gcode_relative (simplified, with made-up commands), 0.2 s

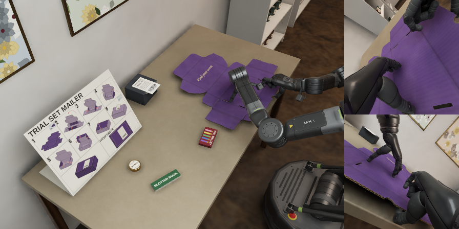R 431 -26 29, 51 0 -86, 86 0 51, 28, tips 16 17 107, 16 77 108, 6 43 74, -10 40 66, -21 39 60. L 562 58 17, 17 2 -99, -18 98 -1, 96, tips 14 13 122, 21 -106 124, 4 -107 125, -13 -107 122, -28 -104 102. Base. Camera 170 1196 1089, 38 -57 -73, -83 -55 0

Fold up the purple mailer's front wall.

T1 G91 G1 X11.6 Y0.5 Z17.3 A-0.1 B-0.9 C0.1 S26.4
T2 G91 G1 X-0.4 Y-0.1 Z0.3 A0.0 B0.0 C0.0 S89.5
